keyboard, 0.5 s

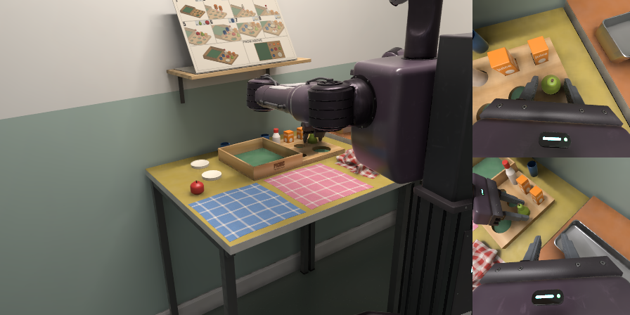R 426 422 1571, -63 76 12, 19 0 98, 41. L 281 504 1504, -5 77 64, 100 -1 8, 52. Base. Camera 539, -2 35 94, 100 6 0

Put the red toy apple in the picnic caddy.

L> d1 r17 s14 z2
